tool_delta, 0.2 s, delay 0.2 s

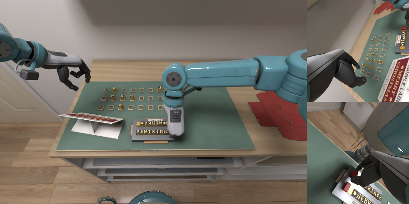R 76 460 227, 0 98 20, -1 20 -98, 8, tips 15 31 125, 16 64 125, 7 44 64. L -255 326 343, 0 100 0, -58 0 -82, 19, tips 15 -23 124, 15 -70 125, 6 -43 74. Base. Head 0 52. Camera 519, 0 78 62, 100 0 0

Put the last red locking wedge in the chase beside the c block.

R500502505494500500492t501506498i501495499m500500500 L500500500500500500501t500500500i500500500m500500500 B500500500 E499500
